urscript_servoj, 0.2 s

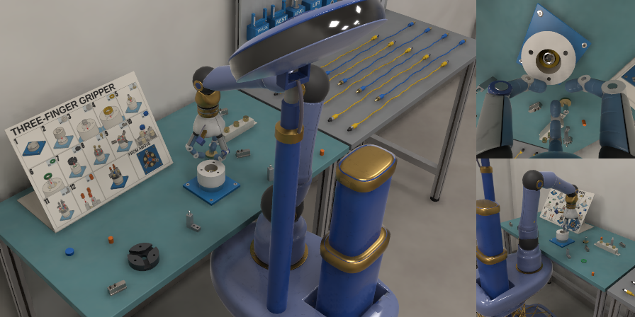R joints -56 -13 -54 122 -13 67 7, 357 -36 82, -2 -2 -100, 100 1 -2, 33, tips 0 -24 133, 22 12 133, -21 12 132. Torso joints 389. Base. Camera -679 967 1170, 54 -58 -61, -73 -68 1
servoj([-0.9691, -0.2245, -0.9370, 2.1315, -0.2199, 1.1750, 0.1237])
rq_move(196)
set_thumb([0.000, -0.024, 0.133])
set_index([0.022, 0.012, 0.133])
set_middle([-0.021, 0.012, 0.132])
set_torso([0.389])
set_base([0.000, 0.000, 0.0000])

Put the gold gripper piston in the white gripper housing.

servoj([-0.9496, 0.0467, -1.1961, 2.0022, 0.0342, 1.1262, -0.2803])
rq_move(198)
set_thumb([0.000, -0.026, 0.133])
set_index([0.020, 0.011, 0.132])
set_middle([-0.020, 0.012, 0.132])
